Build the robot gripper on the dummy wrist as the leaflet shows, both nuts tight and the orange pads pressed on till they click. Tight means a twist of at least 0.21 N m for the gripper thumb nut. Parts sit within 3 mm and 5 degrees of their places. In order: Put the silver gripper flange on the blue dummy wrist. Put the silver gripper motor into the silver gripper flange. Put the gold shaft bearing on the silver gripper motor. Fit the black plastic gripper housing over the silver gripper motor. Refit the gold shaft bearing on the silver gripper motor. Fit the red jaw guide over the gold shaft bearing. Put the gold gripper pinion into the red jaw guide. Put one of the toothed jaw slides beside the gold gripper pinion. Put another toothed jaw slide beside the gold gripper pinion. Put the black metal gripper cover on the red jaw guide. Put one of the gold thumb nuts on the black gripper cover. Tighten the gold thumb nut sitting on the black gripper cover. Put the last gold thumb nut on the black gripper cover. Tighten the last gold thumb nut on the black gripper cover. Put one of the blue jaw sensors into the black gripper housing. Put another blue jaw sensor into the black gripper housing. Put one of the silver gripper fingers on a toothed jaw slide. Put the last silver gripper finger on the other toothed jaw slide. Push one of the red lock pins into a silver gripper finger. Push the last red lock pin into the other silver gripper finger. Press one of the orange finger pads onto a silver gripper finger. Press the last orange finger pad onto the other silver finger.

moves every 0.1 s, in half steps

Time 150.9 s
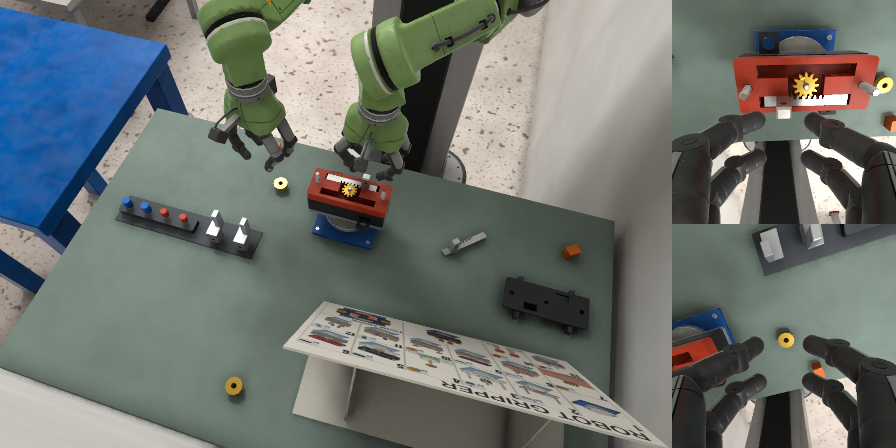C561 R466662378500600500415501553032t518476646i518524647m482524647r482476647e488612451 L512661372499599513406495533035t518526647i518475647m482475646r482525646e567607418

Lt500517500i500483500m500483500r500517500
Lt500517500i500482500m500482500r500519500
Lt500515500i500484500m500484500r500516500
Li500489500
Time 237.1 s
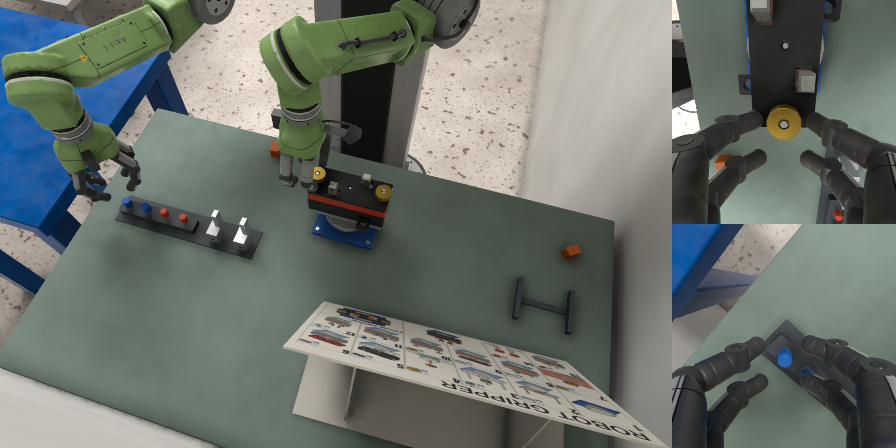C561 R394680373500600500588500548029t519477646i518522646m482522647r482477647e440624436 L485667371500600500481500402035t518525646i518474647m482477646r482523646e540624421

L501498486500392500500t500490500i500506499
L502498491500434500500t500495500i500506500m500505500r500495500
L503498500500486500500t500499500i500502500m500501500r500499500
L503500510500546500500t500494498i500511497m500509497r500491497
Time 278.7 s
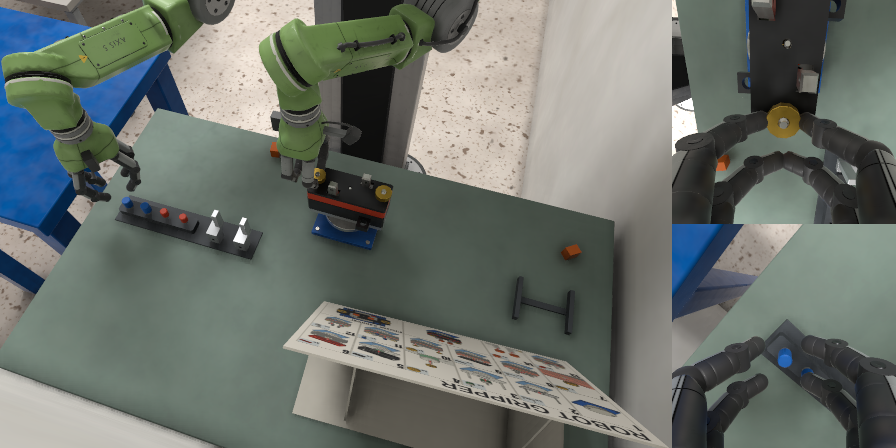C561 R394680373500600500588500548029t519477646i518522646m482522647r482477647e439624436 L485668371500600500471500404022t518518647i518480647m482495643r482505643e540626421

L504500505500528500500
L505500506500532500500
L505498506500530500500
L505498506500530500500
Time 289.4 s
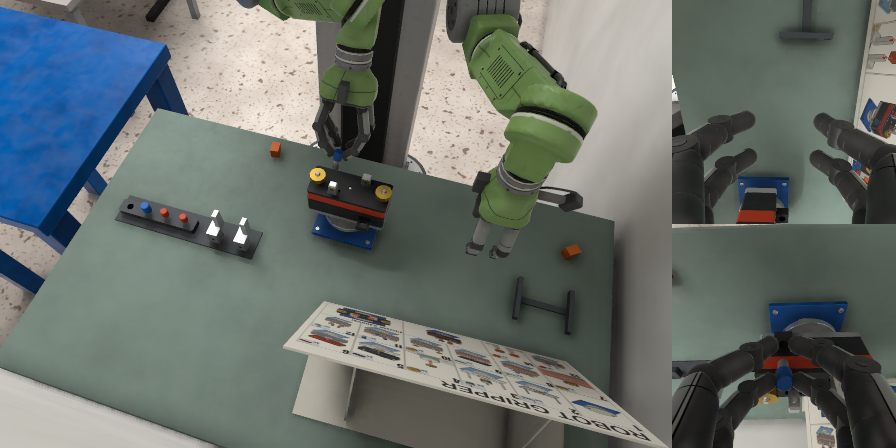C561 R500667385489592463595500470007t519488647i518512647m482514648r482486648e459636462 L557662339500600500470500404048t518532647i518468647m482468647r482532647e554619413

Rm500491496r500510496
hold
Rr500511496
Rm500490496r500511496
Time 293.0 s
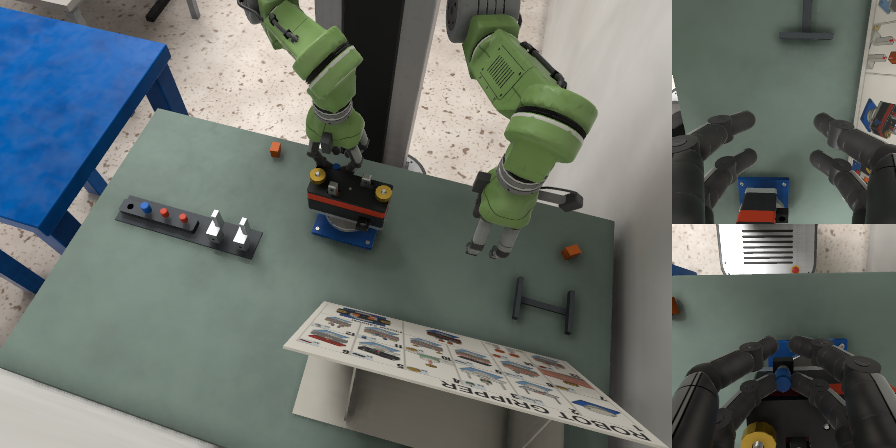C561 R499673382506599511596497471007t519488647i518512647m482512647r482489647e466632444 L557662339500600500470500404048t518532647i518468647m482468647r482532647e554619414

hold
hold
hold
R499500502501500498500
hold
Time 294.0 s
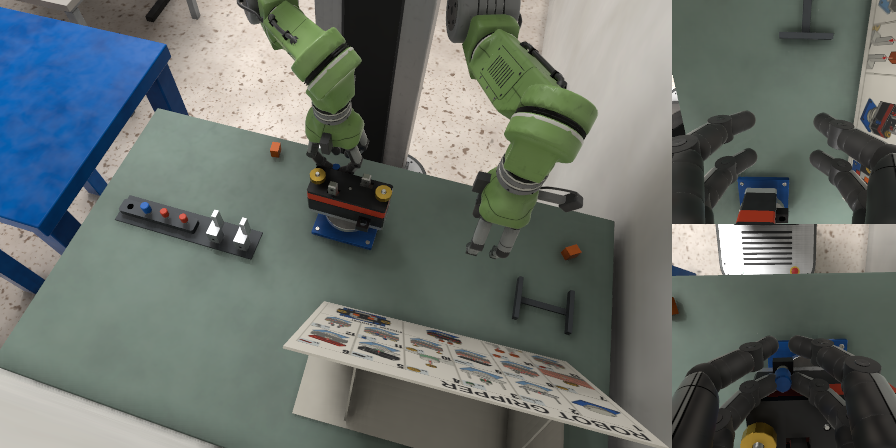C561 R499674382507599511596497471007t519488647i518512647m482512647r482488646e466632444 L557662339500600500470500404048t518532647i518468647m482468647r482532647e554619414

R499502502496500502500
R499504502490500503500
R499506504490500503500
R499508504492500504500
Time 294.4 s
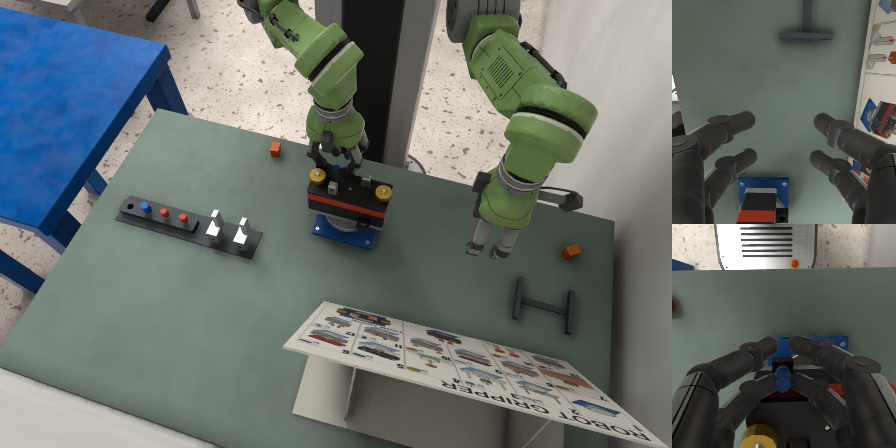C561 R499675382505600506596497471007t519488647i518512647m482512647r482488646e466633446 L557662339500600500470500404048t518532647i518468647m482468647r482532647e554619414

R499510504492500504500
R500510503490500503500
R500510503492502501500
R499508502492502501500
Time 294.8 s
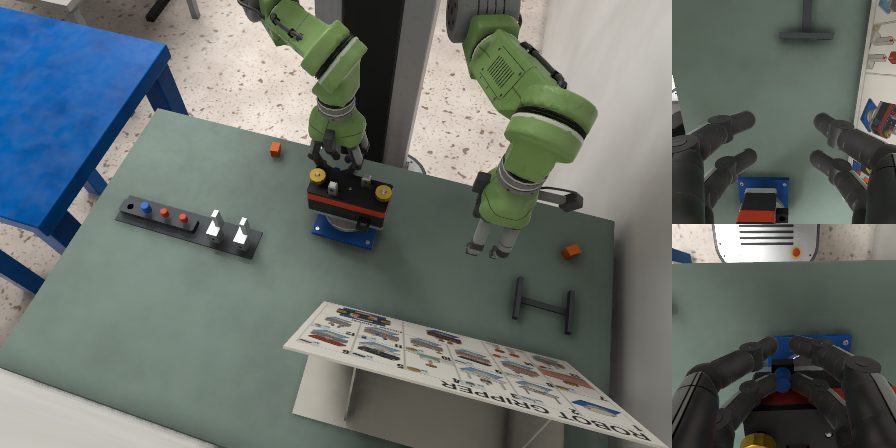C561 R499677382503600500596497471007t519488647i518512647m482511646r482488646e465634449 L557662339500600500470500404048t518532647i518468647m482468647r482532647e554619414

R498506503494500501500m500483492
R499504504r500517493
hold
hold
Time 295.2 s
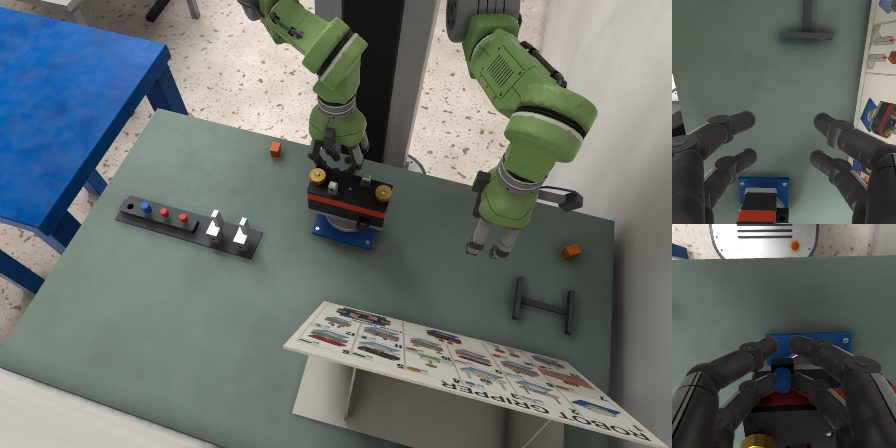C561 R499677382503600497596496471007t519488647i518512647m482512646r482488646e464635451 L557662339500600500470500404048t518532647i518468647m482468647r482532647e554619414

hold
R499500502500500500500
Rr500519492
R500500503
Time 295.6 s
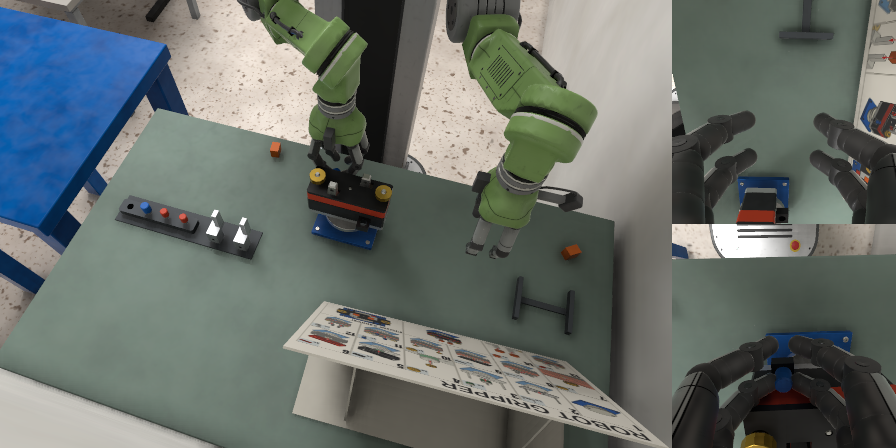C561 R499677382503600497596496471007t519488647i518512647m482512647r482487647e464635451 L557662339500600500470500404048t518532647i518468647m482468647r482532647e554619414

hold
R499500502
hold
Rm500481492r500520492
hold
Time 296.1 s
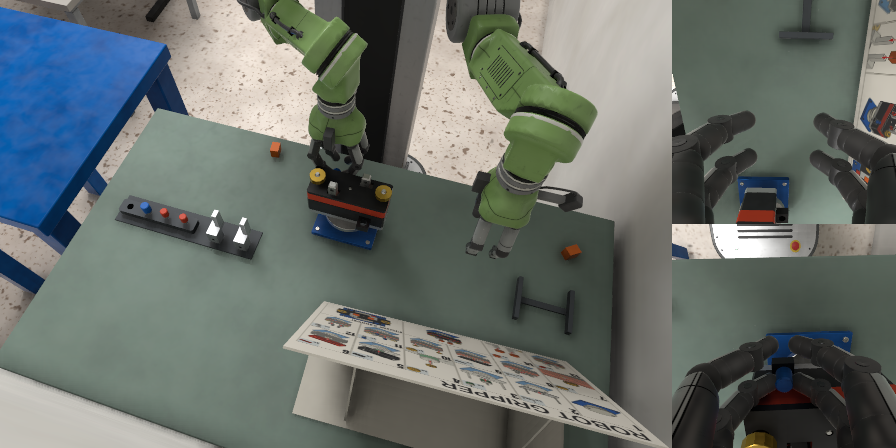C561 R499677382503600497596497471007t519488647i518512647m482513647r482487647e464635451 L557662339500600500470500404048t518532647i518468647m482468647r482532647e554619414

Rt500499500i500501500m500482492
Rt500493500i500506500m500488493r500514493
Rt500488500i500512500m500495494r500507494
Rt500487500i500513500m500499494r500502494
Ri500510500m500501496r500499495
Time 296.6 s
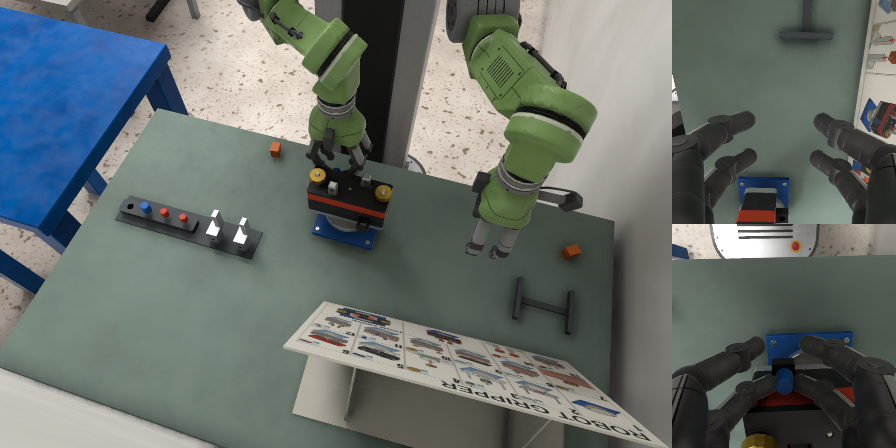C561 R499677382503600497596497471031t519476647i518523647m482515643r482486644e464635451 L557662339500600500470500404048t518532647i518468647m482468647r482532647e554619414

Rm500503498r500497497
Rm500505500r500495500
Rm500506501r500494501
Rm500508504r500492504
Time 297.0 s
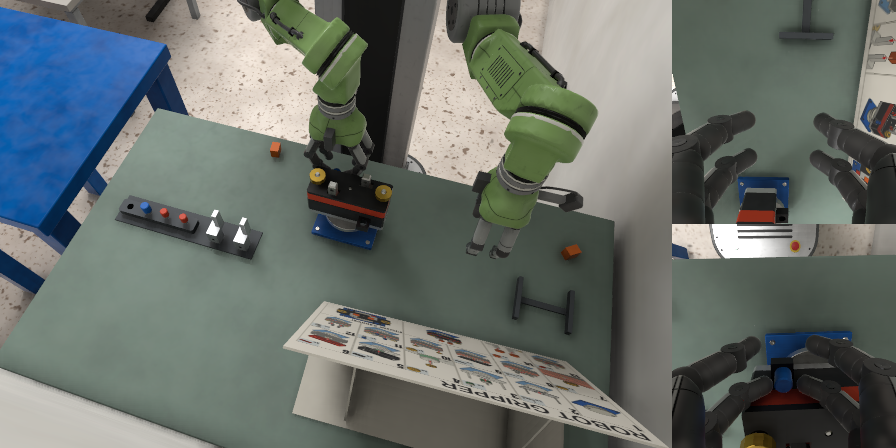C561 R499677382503600497596496471036t519474647i518526647m482520643r482481643e464635450 L557662339500600500470500404048t518532647i518468647m482468647r482532647e554619414

R499488504m500507504r500492504
R496474505m500505503
R480462510m500503501
R455456516
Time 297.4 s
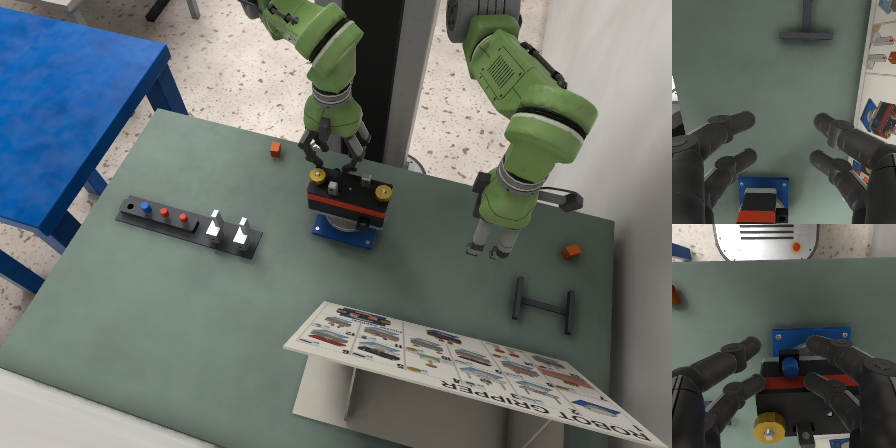C561 R496671383503600497596496471037t519474647i518526647m482526646r482474646e464634451 L557662339500600500470500404048t518532647i518468647m482468647r482532647e554619414

R426454521502502501500
R400456521502506501500
R387466508502514501500
R381478493502522501500t500502500i500499500m500499500r500501500
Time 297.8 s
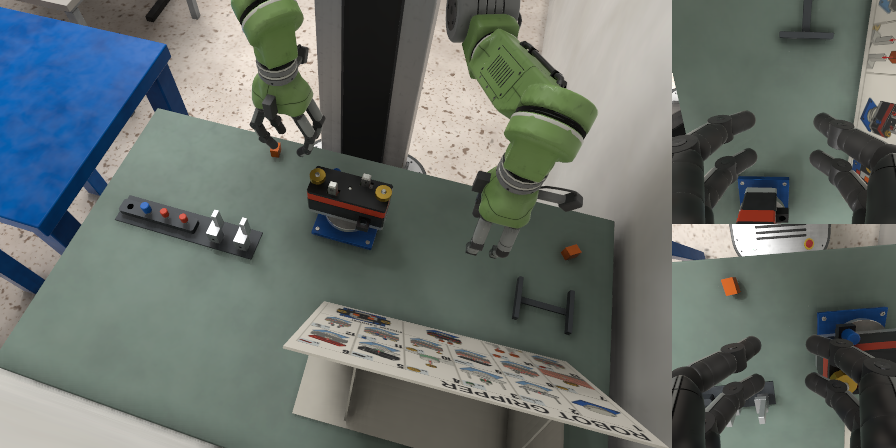C561 R474662385503600497593496464037t519474647i518526647m482526646r482474646e460630456 L557662339500600500470500404048t518532647i518468647m482468647r482532647e554619414

R378490481503528502500i500498500m500498500
R380498472502532504500t500506498i500491498m500492498r500508498
R381506468502534504500t500502500i500497500m500497500r500502500
R381512468502534504500t500504499i500495499m500496499r500504499
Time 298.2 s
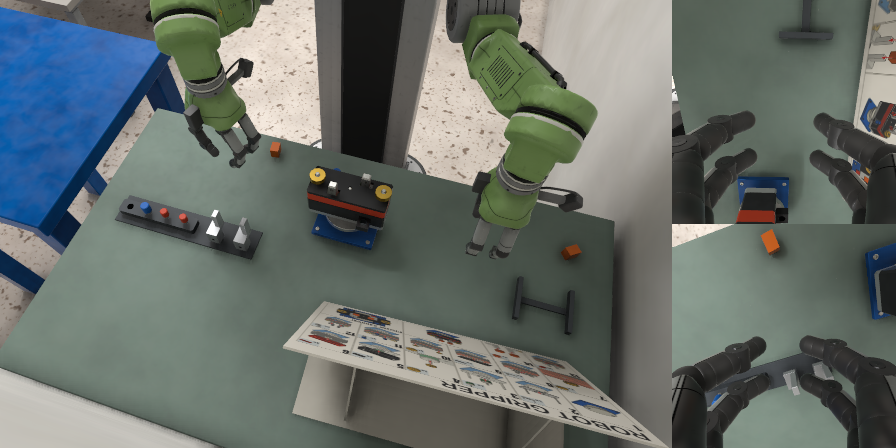C561 R448663378502600498582497442027t519478646i518521646m482522646r482478646e457629451 L557662339500600500470500404048t518532647i518468647m482468647r482532647e554619414

R381522471502534504500t500499501i500502501m500502501r500498501
R383530472500534503500m500501501
R385538471500534503500
R388546468500532503500
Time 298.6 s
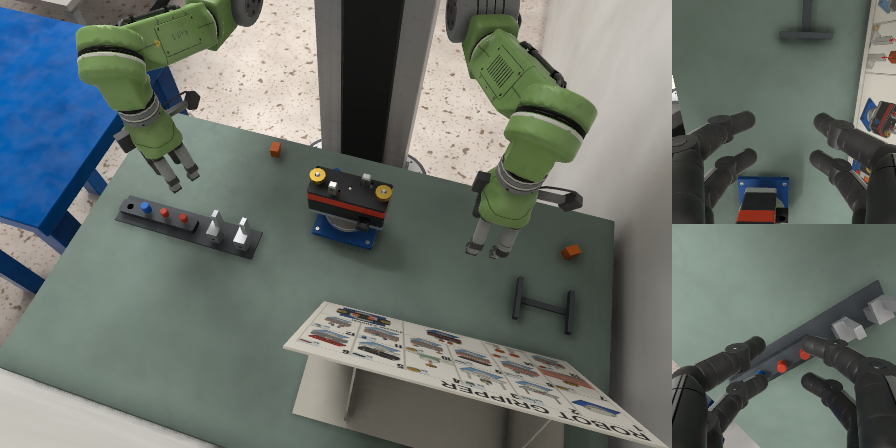C561 R423670371501600500565499424029t519477647i518523647m482523647r482477646e451630441 L557662339500600500470500404048t518532647i518468647m482468647r482532647e554619414

R395546472499530504500
R406542475499528504500
R428532482499522502500
R450520489499514502500
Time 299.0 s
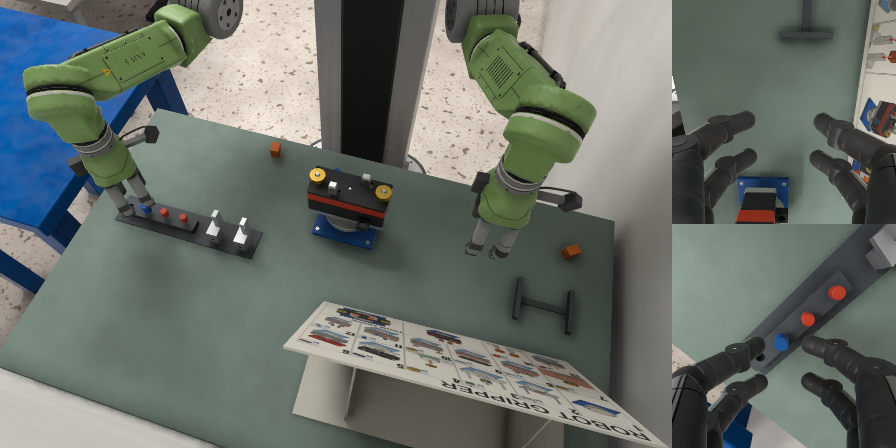C561 R404679366501600501550500413029t519477647i518523647m482523647r482477646e442629432 L557662339500600500470500404048t518532647i518468647m482468647r482532647e554619414

R471510495498508503500
Re497476498
hold
Re501476498
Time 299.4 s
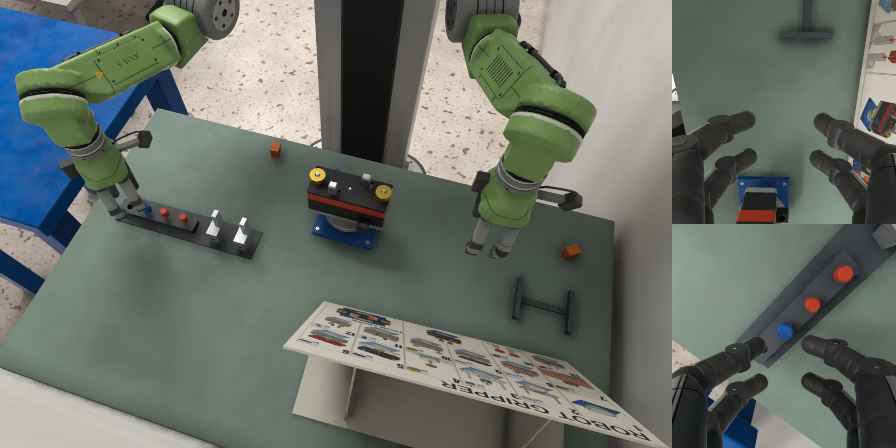C561 R402680365500600500548500412029t519477647i518523647m482523647r482477646e440628431 L557662339500600500470500404048t518532647i518468647m482468647r482532647e554619414

hold
hold
R502500501
Re498476499
R502498501
R502498501e500474497
hold
Re500476497
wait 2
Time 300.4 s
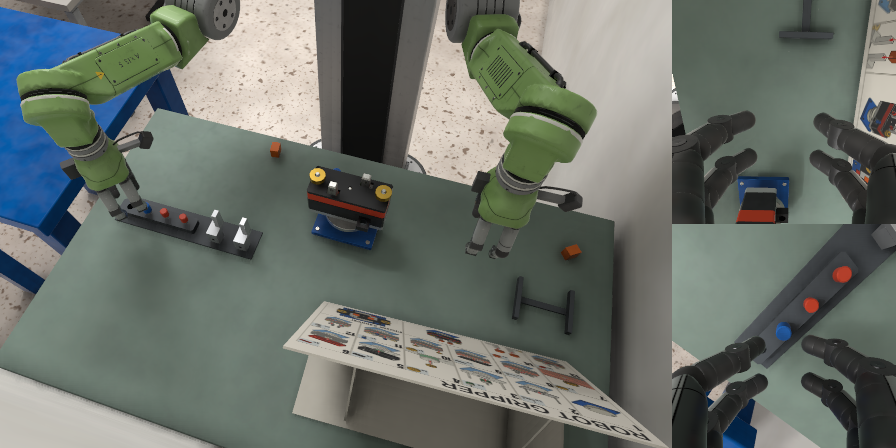C561 R402680365500600500548500412029t519477647i518523647m482523647r482477646e441629431 L557662339500600500470500404048t518532647i518468647m482468647r482532647e554619414

R499520502
R499540502
R499542502500502500500
R499534502t500503500i500497500m500497500r500502500
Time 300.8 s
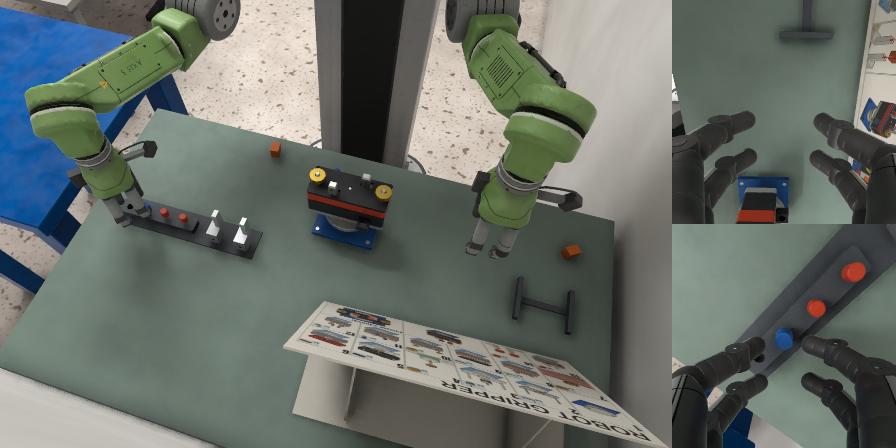C561 R402687365500600500548500412029t519477647i518523647m482523647r482477646e441629431 L557662339500600500470500404048t518532647i518468647m482468647r482532647e554619414

R500522503500500500500t500509500i500492500m500491500r500508500
R502508501t500506500i500494500m500494500r500506500
Rt500505498i500492498m500492498r500507498
Rt500502500i500498500m500498500r500501500
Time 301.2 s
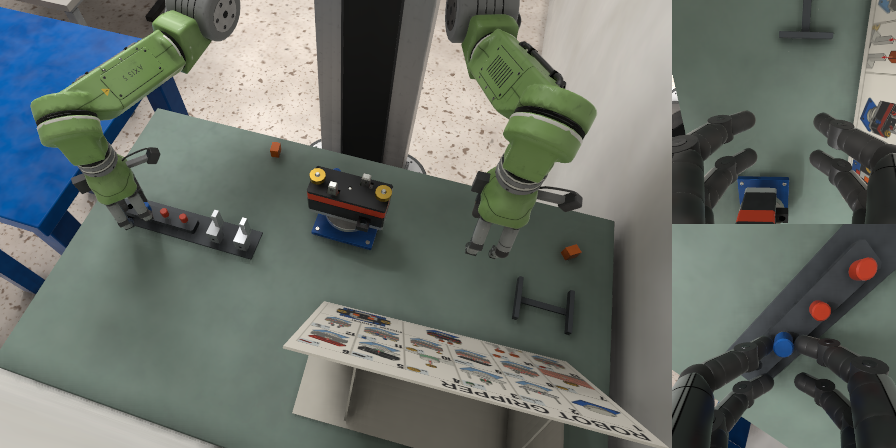C561 R402690365500600500547500412016t519484646i518516646m482516647r482483646e441629431 L557662339500600500470500404048t518532647i518468647m482468647r482532647e554619414

Rt500504500i500495500m500495500r500504500
R500498503t500498501i500501501
Rt500498500m500497500
Rt500504498i500495498m500496498r500502499
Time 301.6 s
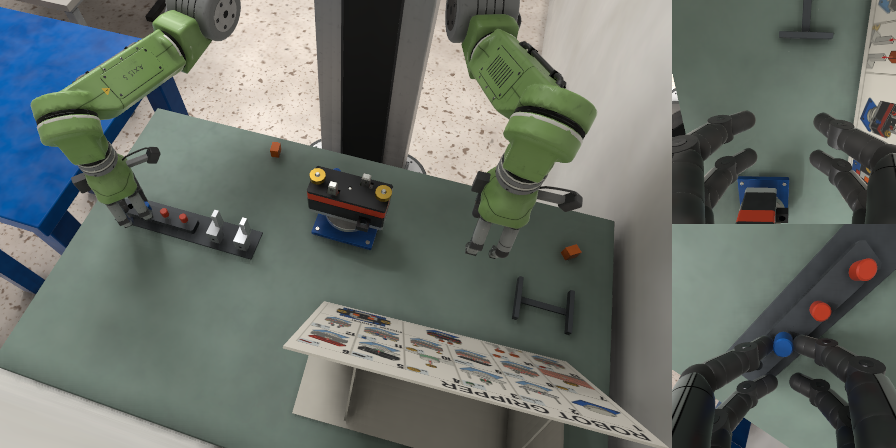C561 R402690365500600500548500412016t519484647i518516647m482512647r482487646e441629431 L557662339500600500470500404048t518532647i518468647m482468647r482532647e554619414

Rt500511496i500486495m500489495r500510496
Rt500516494i500479491m500482491r500517492
Rt500516493i500477489m500482491r500518491
Rt500515494i500478490m500487494r500513494
Rt500513495i500480491m500489495r500511495
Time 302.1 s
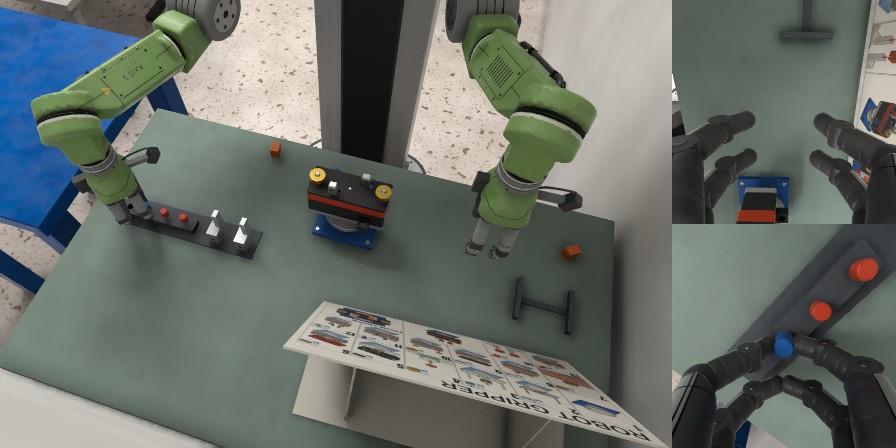C561 R402690365500600500548500412010t519487646i518514646m482504643r482493643e441629431 L557662339500600500470500404048t518532647i518468647m482468647r482532647e554619414

Ri500481492m500491496r500510496
Rt500512495i500482492m500492496r500509496
R500496503t500510496i500484494m500494497r500507497
R500480503i500485494r500506497
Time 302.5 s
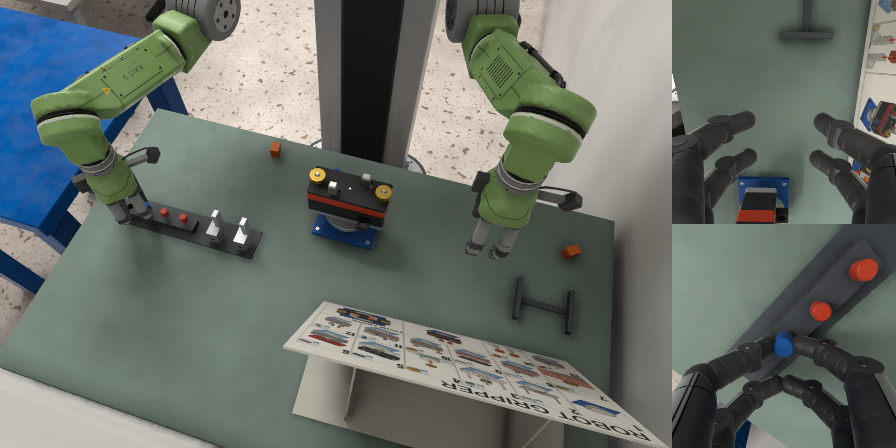C561 R402690365500600500548500412010t519487646i518514646m482504643r482493644e441629432 L557662339500600500470500404048t518532647i518468647m482468647r482532647e554619414

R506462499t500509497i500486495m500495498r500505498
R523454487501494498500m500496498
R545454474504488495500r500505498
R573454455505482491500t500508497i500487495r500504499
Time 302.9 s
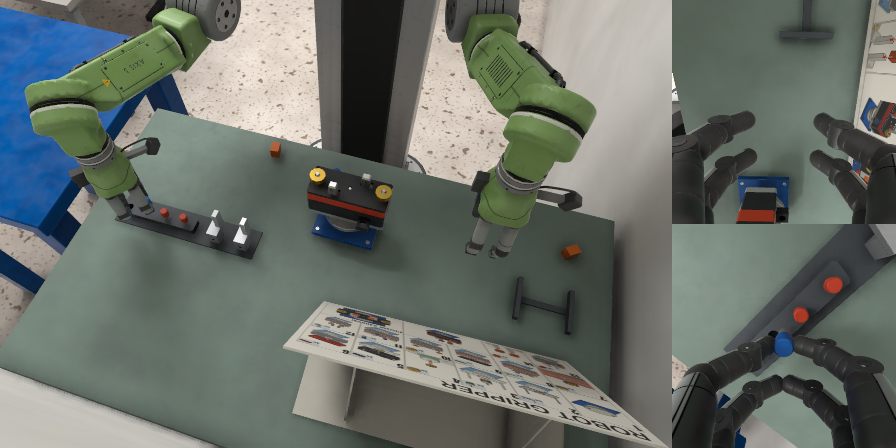C561 R407681362501600501551500414011t519487647i518514647m482505643r482492644e442628429 L557662339500600500470500404048t518532647i518468647m482468647r482532647e554619414

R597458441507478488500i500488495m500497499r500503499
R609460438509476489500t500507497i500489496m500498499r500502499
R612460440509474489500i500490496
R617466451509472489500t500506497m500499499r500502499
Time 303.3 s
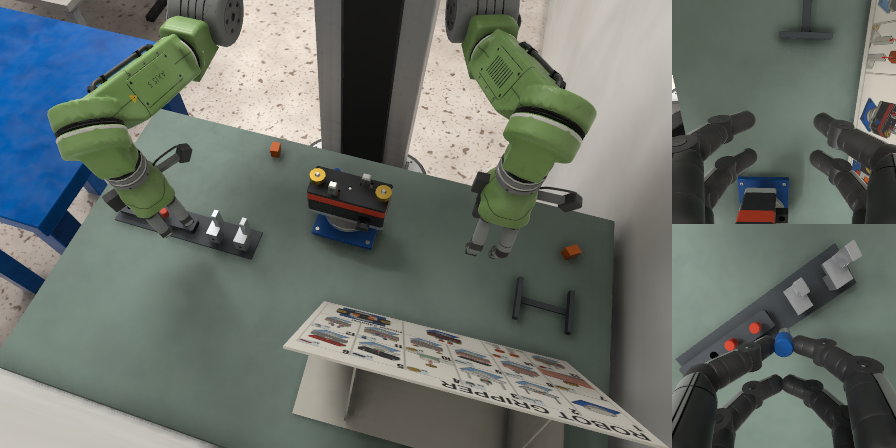C561 R430672349508599508566501425011t519487647i518514647m482505644r482492644e446622417 L557662339500600500470500404048t518532647i518468647m482468647r482532647e554619414

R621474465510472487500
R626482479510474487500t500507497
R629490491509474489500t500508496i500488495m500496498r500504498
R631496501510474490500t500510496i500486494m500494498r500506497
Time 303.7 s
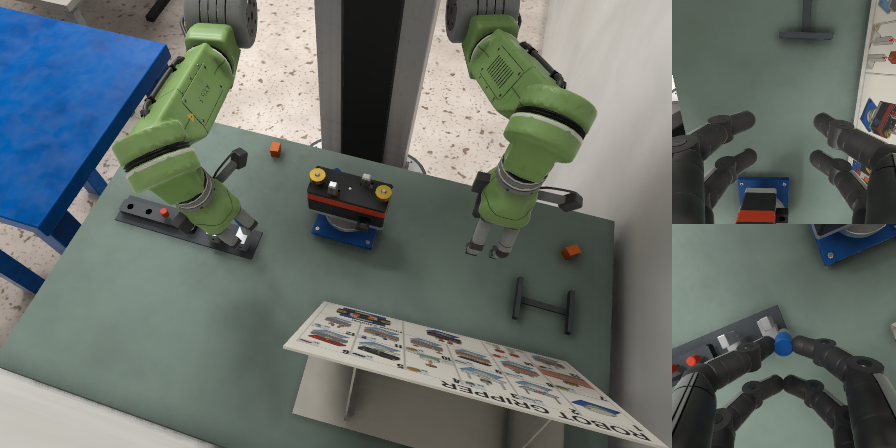C561 R458668344513598518580500440011t519487646i518514647m482506643r482492644e455617409 L557662339500600500470500404048t518532647i518468647m482468647r482532647e554619414

R632498506512474491500
R632498506512474491500t500511496i500485494m500493497r500507497
R629498504510474490500
R623498505511476493500
